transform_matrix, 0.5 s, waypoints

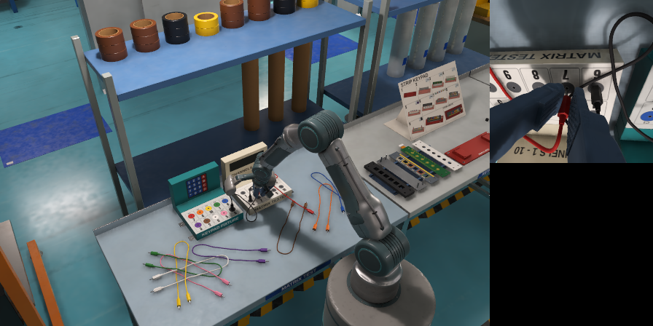R 647 30 72, 37 -13 -92, 37 93 2, 11. Base. Camera -483 817 1347, 65 -42 -63, -57 -82 -3
matrix: -0.853 0.371 0.368 0.647 0.349 0.929 -0.126 0.030 -0.388 0.021 -0.921 0.072; gripper: 0.011
base: 0.000 0.000 0.000

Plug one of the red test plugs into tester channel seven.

matrix: -0.855 0.371 0.362 0.647 0.352 0.928 -0.120 0.030 -0.381 0.024 -0.924 0.067; gripper: 0.000
